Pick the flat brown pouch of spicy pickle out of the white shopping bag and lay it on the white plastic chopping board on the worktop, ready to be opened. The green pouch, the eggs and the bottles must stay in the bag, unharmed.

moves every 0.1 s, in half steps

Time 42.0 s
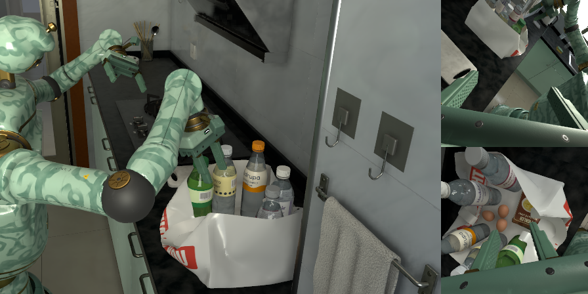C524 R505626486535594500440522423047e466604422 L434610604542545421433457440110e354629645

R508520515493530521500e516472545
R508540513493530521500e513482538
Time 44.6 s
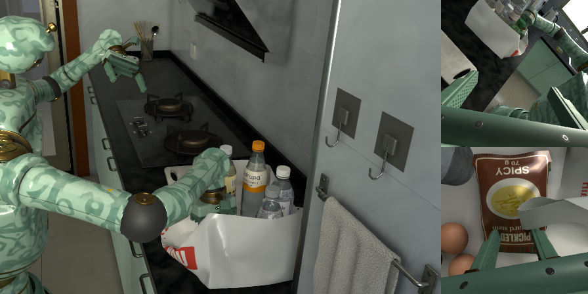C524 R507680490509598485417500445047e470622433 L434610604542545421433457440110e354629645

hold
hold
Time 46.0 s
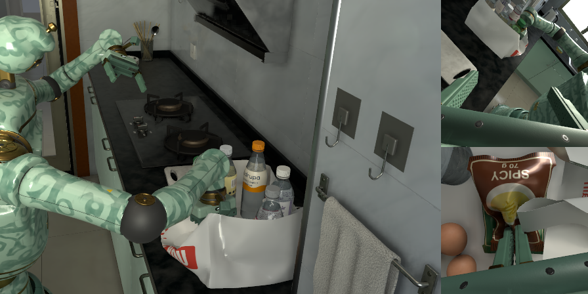C524 R507680490510598485417500445005e470623433 L434610604542545421433457440110e354629645

hold
hold
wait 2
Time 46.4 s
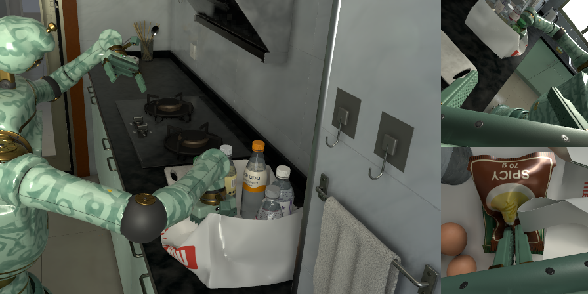C524 R507680490510598485417500445005e470623434 L434610604542545421433457440110e354629645

hold
hold
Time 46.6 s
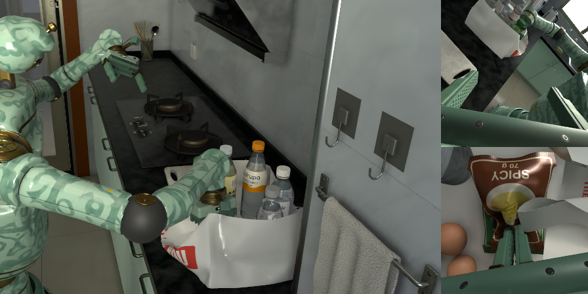C524 R507680490510598485417500445005e470623434 L434610604542545421433457440110e354629645

hold
hold
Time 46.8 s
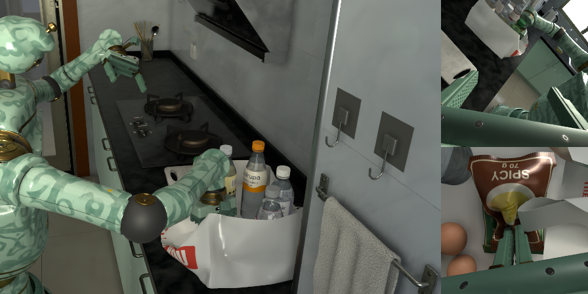C524 R507680490510598485417500445005e470623434 L434610604542545421433457440110e354629645

R500488500502500500500
R500470502504500503500
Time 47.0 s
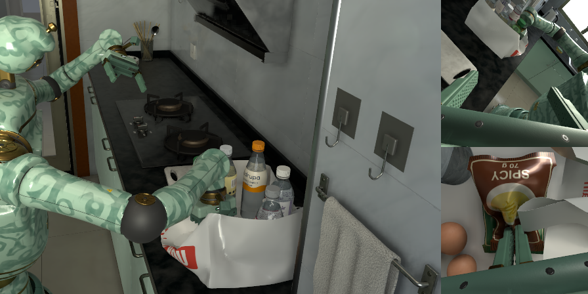C524 R507679490509598486417500445005e470623433 L434610604542545421433457440110e354630645

R501454506506500503500
R501448510506500503500
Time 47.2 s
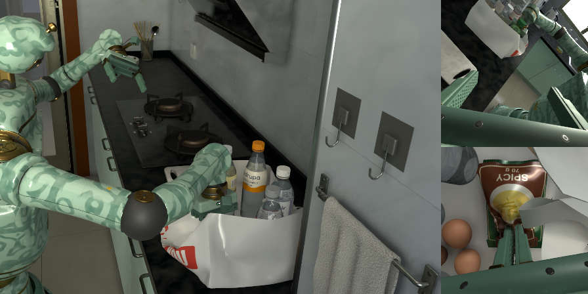C524 R507675491508599488417500444005e470620433 L434610604542545421433457440110e354629645

R502440514507500505500
R501432520511500508500
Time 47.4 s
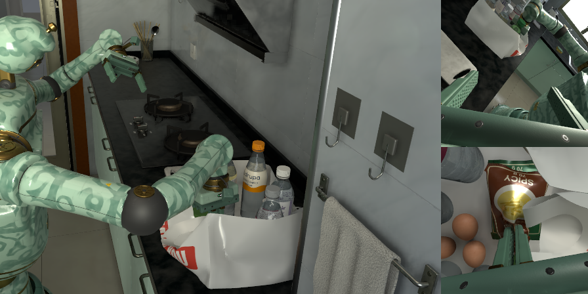C524 R507669492507599490417500444005e470618434 L434610604542545421433457440110e354629645

R506426525511502508500
R513424532507500505500
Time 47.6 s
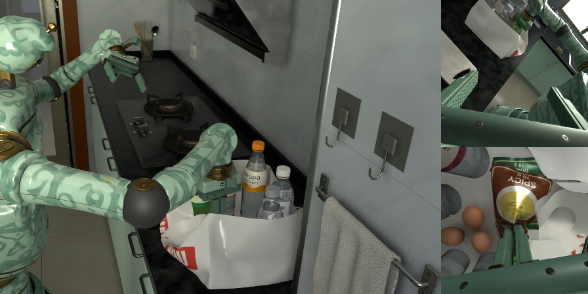C524 R508662495504600494417500445005e471614435 L434610604542545421433457440110e354629645

R519426533502500500500
R520428527495500495500
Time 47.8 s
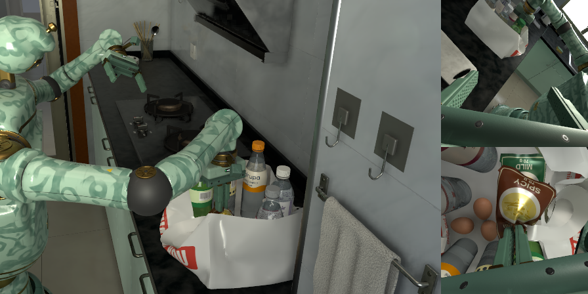C524 R510654499503600495417500445005e472609439 L434610604542545421433457440110e354629645

R519438519489500492500
R516452513489500492500
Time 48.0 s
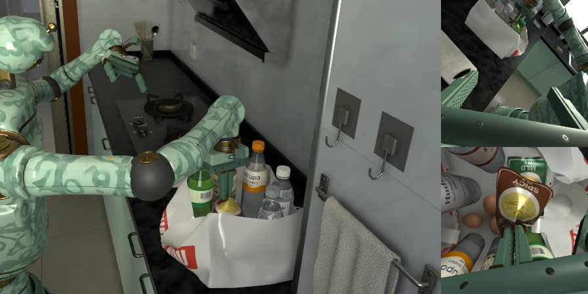C524 R512647501505600492417500445005e472604444 L434610604542545421433457440110e354629645

R509470507493500495500
hold
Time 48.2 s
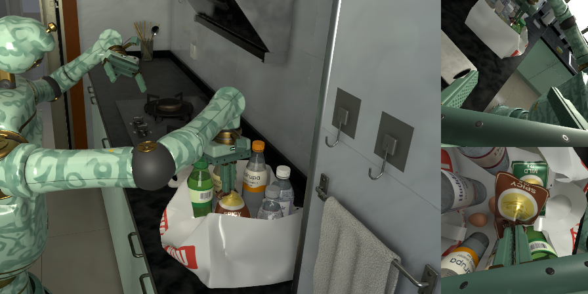C524 R513644502507599489417500445005e472601447 L434610604542545421433457440110e354629645

hold
R500500498
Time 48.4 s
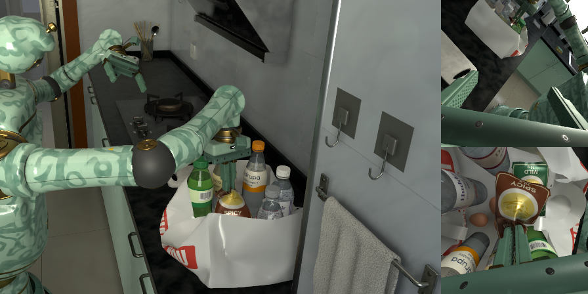C524 R513643502508599489417500445005e472601447 L434610604542545421433457440110e354629645

hold
hold
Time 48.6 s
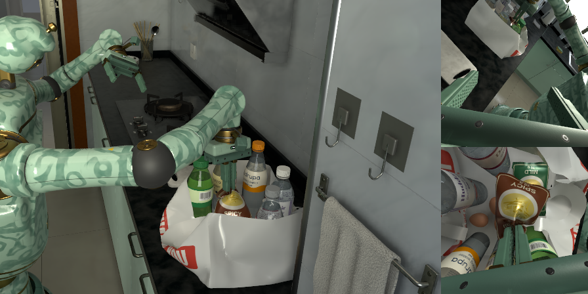C524 R513643502508599489417500445005e472601447 L434610604542545421433457440110e354629645

hold
hold
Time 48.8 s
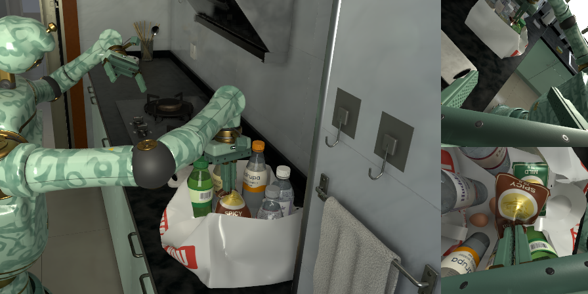C524 R513643502508599489417500445005e472601447 L434610604542545421433457440110e354629645

hold
hold
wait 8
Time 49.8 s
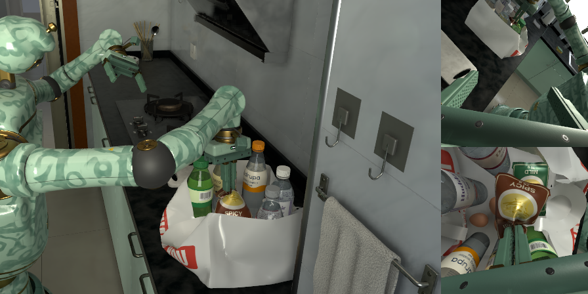C524 R513643502508599489417500445004e472601447 L434610604542545421433457440110e354629645

hold
hold
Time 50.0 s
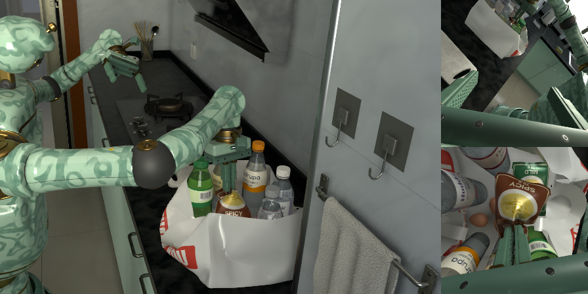C524 R513643502508599489417500445004e472601447 L434610604542545421433457440110e354629645

hold
hold
